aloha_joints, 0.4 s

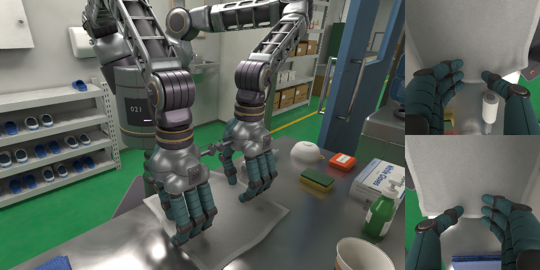R joints -35 84 -11 54 -7 53 -6, 739 283 31, 0 1 -100, 72 69 0, 49, tips 0 -40 232, 37 37 234, 0 37 234, -37 38 234. L joints 71 62 61 108 -89 66 76, 568 461 33, 0 0 -100, -73 -69 1, 50, tips 0 40 231, 37 -38 235, 0 -38 234, -37 -37 235. Torso joints 220. Camera 1198 377 493, -91 -7 -42, -8 100 1
[1.247, 1.088, 1.059, 1.892, -1.548, 1.144, 1.329, 0.25, 0.000, 0.040, 0.231, 0.037, -0.038, 0.235, 0.000, -0.038, 0.234, -0.037, -0.037, 0.235, -0.603, 1.466, -0.186, 0.939, -0.128, 0.927, -0.113, 0.24, 0.000, -0.040, 0.232, 0.037, 0.037, 0.234, 0.000, 0.037, 0.234, -0.037, 0.038, 0.234, 0.220]

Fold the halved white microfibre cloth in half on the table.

[1.243, 1.093, 1.051, 1.886, -1.552, 1.140, 1.328, 0.25, 0.000, 0.040, 0.232, 0.037, -0.037, 0.235, 0.000, -0.038, 0.235, -0.037, -0.037, 0.235, -0.601, 1.472, -0.186, 0.936, -0.129, 0.924, -0.113, 0.25, 0.000, -0.041, 0.232, 0.037, 0.038, 0.235, 0.000, 0.038, 0.235, -0.037, 0.038, 0.234, 0.219]
